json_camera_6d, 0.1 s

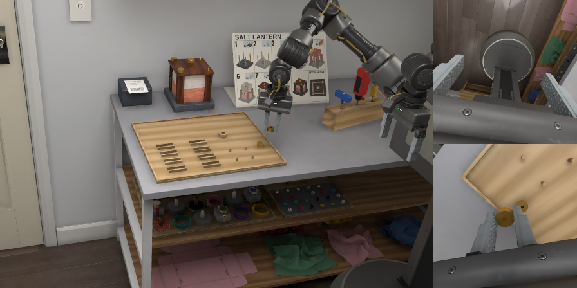R 189 -57 1800, -8 85 52, -98 -16 11, 24. L 474 1 1367, -8 85 52, -33 -52 79, 110. Base. Camera 982, 8 -85 -52
{"right": {"position": [0.189, -0.057, 1.800], "rotation": [-0.181, 0.499, -0.848, -0.980, -0.163, 0.113], "gripper": 0.024}, "left": {"position": [0.474, 0.001, 1.367], "rotation": [-0.941, 0.109, -0.320, -0.328, -0.516, 0.791], "gripper": 0.110}, "base": [0.000, 0.000, 0.000]}

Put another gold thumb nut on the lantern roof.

{"right": {"position": [0.177, -0.102, 1.833], "rotation": [0.233, 0.524, -0.820, -0.970, 0.058, -0.238], "gripper": 0.013}, "left": {"position": [0.473, 0.001, 1.367], "rotation": [-0.941, 0.109, -0.320, -0.328, -0.515, 0.792], "gripper": 0.110}, "base": [0.000, 0.000, 0.000]}
